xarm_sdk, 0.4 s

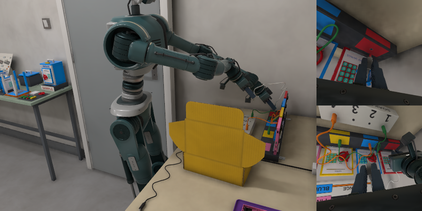R 561 134 199, 62 15 -77, -24 97 -1, 11. L 698 285 76, 63 9 -77, -15 99 -1, 10. Base. Camera 395 -1172 676, -22 90 -38, 97 22 -6
right.set_servo_cartesian([561.4, 133.8, 199.4, -179.6, 39.7, -165.8])
right.set_gripper_position(83)
left.set_servo_cartesian([698.0, 285.2, 75.9, -179.5, 39.7, -171.1])
left.set_gripper_position(80)
base.move(0.0, 0.0, 0.0)

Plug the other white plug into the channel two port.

right.set_servo_cartesian([561.1, 133.7, 199.7, -179.6, 39.7, -165.8])
right.set_gripper_position(1)
left.set_servo_cartesian([698.0, 286.0, 64.1, -179.3, 39.7, -170.9])
left.set_gripper_position(0)
base.move(-0.2, 0.0, 0.0)
